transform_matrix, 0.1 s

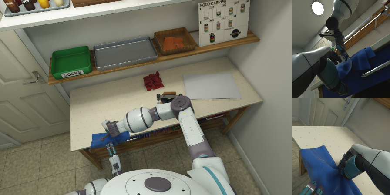R 655 174 828, 1 0 -100, 93 36 1, 0, tips 21 56 150, 30 67 154, 7 66 153. L 532 186 768, 91 16 -37, -37 -7 -93, 94, tips 21 -1 153, 30 -115 155, 6 -115 154. Base. Camera 49 21 2036, 56 -14 -81, -27 -96 -2
right matrix: -0.364 0.931 0.006 0.655 0.931 0.364 -0.001 0.174 -0.003 0.005 -1.000 0.828; gripper: 0.000; thumb: 0.021 0.056 0.150; index: 0.030 0.067 0.154; middle: 0.007 0.066 0.153
left matrix: 0.172 -0.368 0.914 0.532 -0.985 -0.069 0.158 0.186 0.005 -0.927 -0.375 0.768; gripper: 0.094; thumb: 0.021 -0.001 0.153; index: 0.030 -0.115 0.155; middle: 0.006 -0.115 0.154
base: 0.000 0.000 0.000

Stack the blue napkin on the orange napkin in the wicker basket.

right matrix: -0.380 0.925 0.006 0.655 0.925 0.380 -0.001 0.174 -0.003 0.005 -1.000 0.833; thumb: 0.025 0.071 0.144; index: 0.029 0.054 0.148; middle: 0.007 0.060 0.150
left matrix: 0.172 -0.370 0.913 0.532 -0.985 -0.069 0.158 0.186 0.005 -0.927 -0.376 0.767; index: 0.030 -0.116 0.155
